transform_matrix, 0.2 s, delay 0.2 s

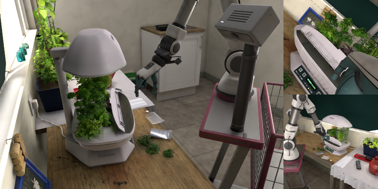R 629 161 179, 10 7 -99, 58 81 11, 48, tips 15 3 124, 15 88 123, 6 44 74, -10 40 67. Camera 273 991 588, 37 -83 -42, -92 -40 -3
matrix: -0.809 0.579 0.098 0.629 0.586 0.808 0.068 0.161 -0.040 0.112 -0.993 0.179; gripper: 0.048; thumb: 0.015 0.003 0.124; index: 0.015 0.088 0.123; middle: 0.006 0.044 0.074; ring: -0.010 0.040 0.067

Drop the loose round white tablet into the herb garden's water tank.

matrix: -0.688 0.724 -0.050 0.656 0.707 0.684 0.180 0.089 0.164 0.089 -0.982 0.124; gripper: 0.028; thumb: 0.016 0.017 0.107; index: 0.016 0.077 0.108; ring: -0.010 0.040 0.066
